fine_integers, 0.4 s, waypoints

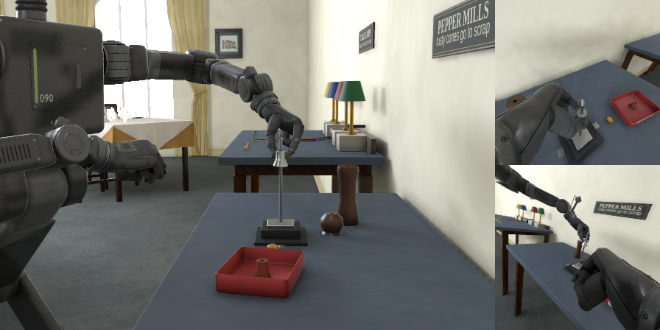R 279 36 165, -9 65 -75, 57 65 50, 0, tips 21 44 80, 17 48 124, 6 43 75, -10 41 66, -22 39 60. L 463 291 200, 8 -57 -82, -99 -14 0, 7, tips 17 -31 124, 15 -61 125, 7 -45 62, -10 -43 56, -22 -41 51. Base. Camera 975 -862 355, -46 88 -14, 89 46 -1
27916,3595,16481,-7630,-25846,-9231,0,2079,4407,8045,1718,4779,12445,583,4320,7474,-1026,4063,6639,-2238,3891,5953,46317,29117,19955,20160,-17489,6400,691,1682,-3122,12400,1541,-6128,12505,652,-4497,6212,-1000,-4318,5579,-2170,-4139,5082,0,0,0

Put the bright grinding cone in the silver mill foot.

27942,3591,16472,-7625,-25820,-9251,0,2075,4417,8051,1642,4760,12431,582,4320,7466,-1017,4053,6688,-2235,3892,5944,46269,29080,11098,20173,-17497,6415,0,1793,-4709,11893,1754,-4634,12005,648,-4505,6215,-1031,-4261,5595,-2098,-4053,5159,-3,5,0
